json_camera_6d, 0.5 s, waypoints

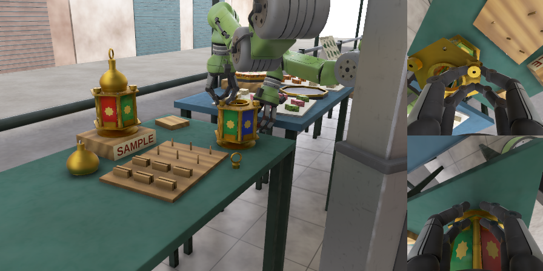R 191 -31 1214, -31 94 12, 55 28 -78, 16, tips 19 -16 146, 18 16 147, -18 17 147, -18 -16 146. L 56 -120 1105, -1 90 45, -99 5 -12, 16, tips 18 14 146, 18 -18 146, -18 -4 146, -18 5 146. Base. Camera 422, 0 -94 -34
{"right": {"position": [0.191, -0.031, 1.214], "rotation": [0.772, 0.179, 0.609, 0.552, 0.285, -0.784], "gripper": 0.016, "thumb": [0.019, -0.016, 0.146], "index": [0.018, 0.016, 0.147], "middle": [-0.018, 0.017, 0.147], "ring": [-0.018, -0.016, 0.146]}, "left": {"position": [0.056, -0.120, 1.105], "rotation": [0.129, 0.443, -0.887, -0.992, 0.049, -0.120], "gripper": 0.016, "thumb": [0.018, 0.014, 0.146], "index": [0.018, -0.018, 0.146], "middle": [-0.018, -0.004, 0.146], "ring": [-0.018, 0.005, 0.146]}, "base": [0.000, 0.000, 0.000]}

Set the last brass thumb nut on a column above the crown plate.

{"right": {"position": [0.191, -0.023, 1.215], "rotation": [0.777, 0.170, 0.606, 0.550, 0.286, -0.785], "gripper": 0.016, "thumb": [0.019, -0.016, 0.146], "index": [0.018, 0.016, 0.147], "middle": [-0.018, 0.020, 0.149], "ring": [-0.018, -0.017, 0.147]}, "left": {"position": [0.073, -0.117, 1.099], "rotation": [-0.850, 0.288, -0.441, -0.515, -0.281, 0.810], "gripper": 0.001, "thumb": [0.018, -0.006, 0.136], "index": [0.018, 0.010, 0.132], "middle": [-0.018, 0.023, 0.129], "ring": [-0.018, -0.022, 0.129]}, "base": [0.000, 0.000, 0.000]}
